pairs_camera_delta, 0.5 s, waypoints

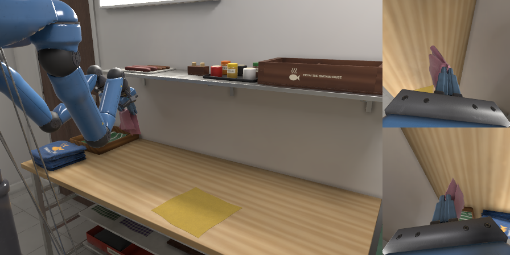R -287 -79 1542, 22 68 70, -63 65 -43, 3. L -370 -100 1625, 46 75 48, 64 -65 41, 3. Base. Camera 724, -2 -95 -30

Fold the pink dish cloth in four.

R: position x=+0 y=+0 z=+0 grip=+4 | L: position x=+0 y=+0 z=+0 rotation rx=+0.0 ry=-0.1 rz=+0.0 grip=-3 | base forward=+0 left=+0 turn_left=+0.0
